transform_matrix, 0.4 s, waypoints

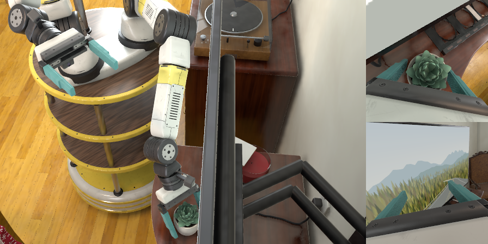R 542 -283 531, 99 11 -7, 11 -99 0, 110. L 775 -181 34, 53 -2 -85, -5 -100 0, 102. Camera 1188 -537 1146, -51 41 -76, 63 78 0
right matrix: 0.071 0.113 0.991 0.542 0.005 -0.994 0.112 -0.283 0.997 -0.003 -0.072 0.531; gripper: 0.110
left matrix: 0.849 -0.045 0.526 0.775 -0.038 -0.999 -0.024 -0.181 0.527 0.001 -0.850 0.034; gripper: 0.102

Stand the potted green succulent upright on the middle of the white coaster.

right matrix: 0.071 0.113 0.991 0.542 0.006 -0.994 0.112 -0.283 0.997 -0.002 -0.071 0.531
left matrix: 0.846 -0.046 0.531 0.775 -0.036 -0.999 -0.028 -0.181 0.532 0.005 -0.847 0.034; gripper: 0.078
